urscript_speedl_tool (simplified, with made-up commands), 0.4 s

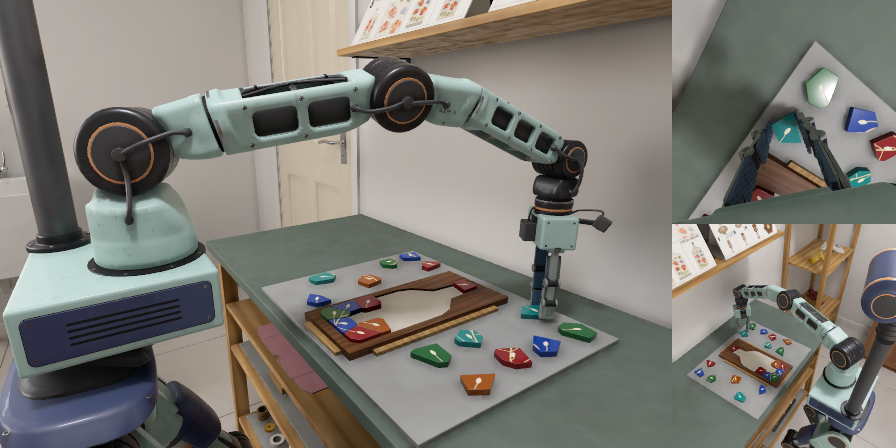R 394 381 747, 0 100 0, -15 0 -99, 44. Base. Camera 419, -1 27 96, 100 3 0

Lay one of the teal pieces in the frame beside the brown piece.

speedl(in_tool([0.000, 0.000, -0.011, 0.00, 0.00, 0.00]), a=5)
rq_move(189)
set_base([0.000, 0.000, 0.000])
